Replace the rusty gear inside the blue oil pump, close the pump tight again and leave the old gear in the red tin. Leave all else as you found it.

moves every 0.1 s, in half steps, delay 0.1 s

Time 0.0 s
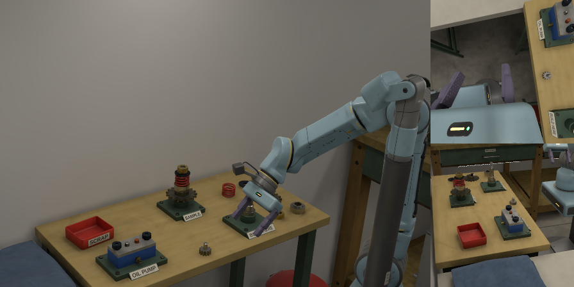C523 R520701613441570460438493578072e612620604

hold
B505500500
B517500500
B530500500
B536500500
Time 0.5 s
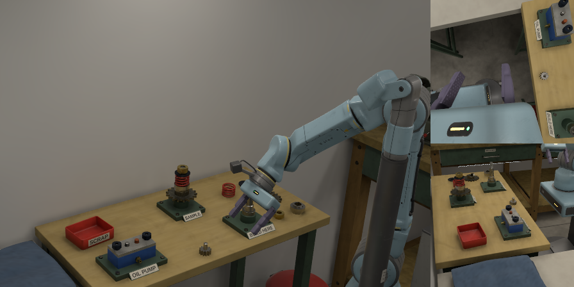C523 R517701616441570460438492578072e611620607

B528500500
hold
hold
hold
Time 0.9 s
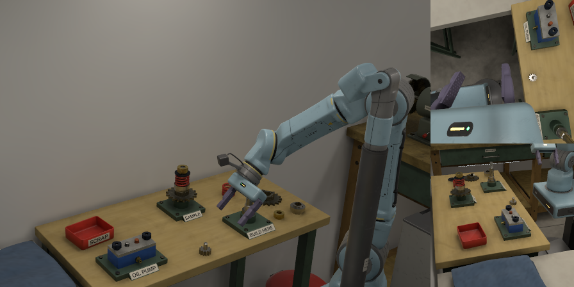C523 R511701624441570460438493578072e604620616

hold
hold
hold
hold
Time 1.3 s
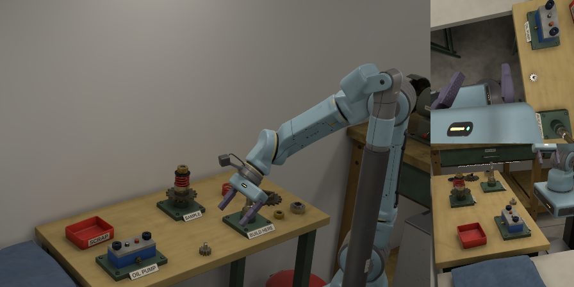C523 R512701624441570460438493578072e604620615

R489502505501506496495
R475506514500512490479
R454512526499524482500
R437518536498534476478
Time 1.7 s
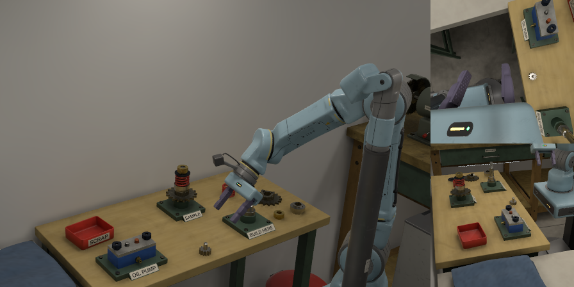C523 R508702626443574464443496582052e602620616

R427518539499540474500
R426518540499542474487
R427520539500544476500e421514507
R425524539502546477500e411518493
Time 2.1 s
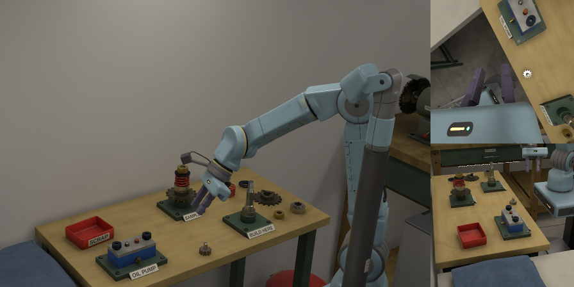C523 R493706634450584479470505595032e587621621

R417530543504552478500e400526484
R415534542504554481500
R429532540505550486500
R438534531505542489500
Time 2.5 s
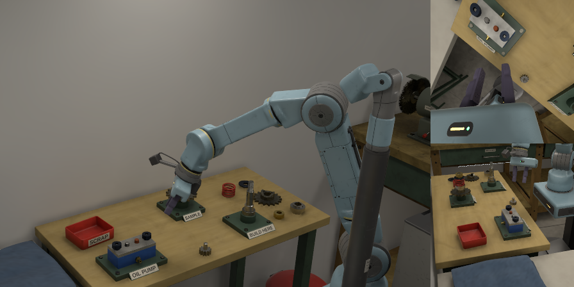C523 R476713643459591499507504600032e567627618

R452530525506532492500
R475518514504518495500
R491510506
R499504502500502500500
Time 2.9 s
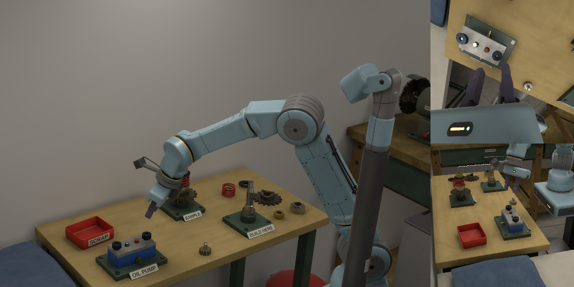C523 R467718648465593510527500596032e553633614

hold
hold
R500500503
hold
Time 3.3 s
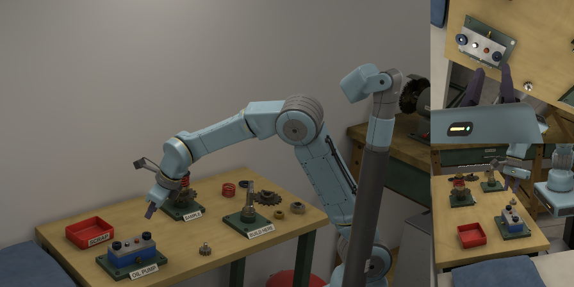C523 R467718648465593510527500596032e553633614

hold
hold
R500512500493510493500
R498528499489522482500
R496546499482534470500e436542483
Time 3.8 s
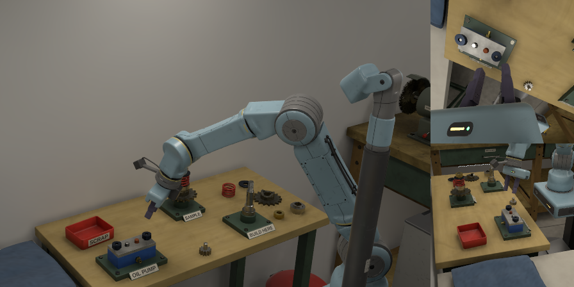C523 R467719648467594509530501595032e551634614

R497556498480542463500e418562470
R498558496483540465500e417570464
R496552495488532472500e430566467
R498534496495518484500e456544478
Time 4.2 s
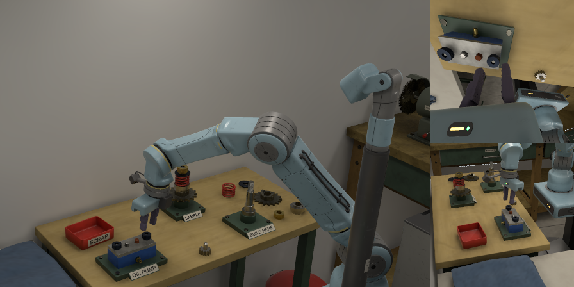C523 R467730647493600502556502583032e536646608

R497520498497506493468e478524486
R498508496e491512489
Re494508488
hold
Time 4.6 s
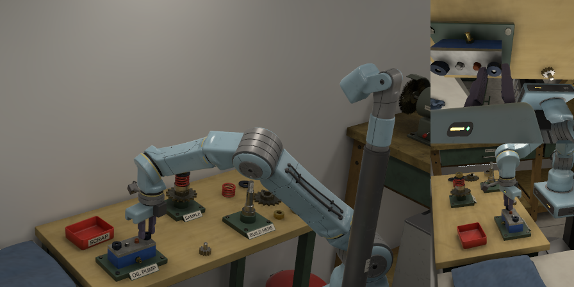C523 R466735646500600500563500578024e529653604

hold
hold
R498500503500450500500
R492500504502400501500
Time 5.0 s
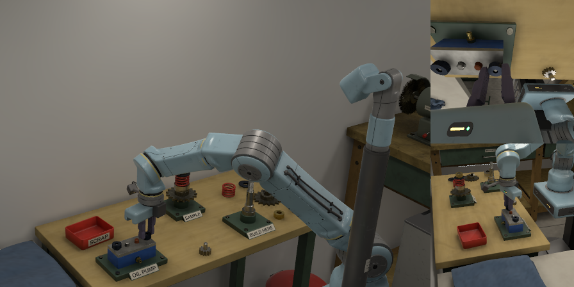C523 R466735646500600500562500578023e529653603

R490500503502380501500
R489500502502380501500
R490500500502378501500
R490500497502378501500
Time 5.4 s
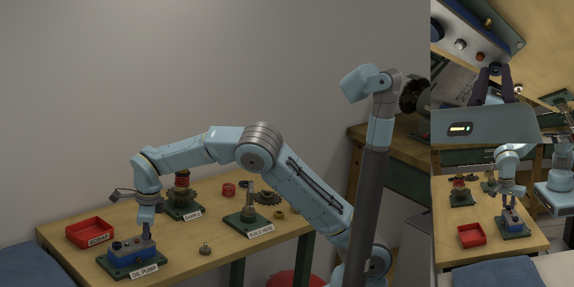C523 R463735647500600500488500599023e530651612

R492500494502378501500
R493500493502380501500
R496498492503380502500
R497498490503382502500
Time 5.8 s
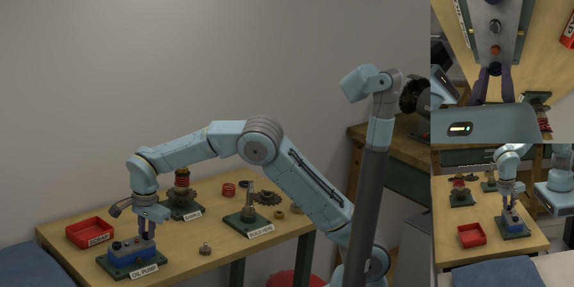C523 R461735645501600499414501551023e532650620

R500498490503378502500
R501498491502380501500
R503498492502380501500
R505498494502382501500
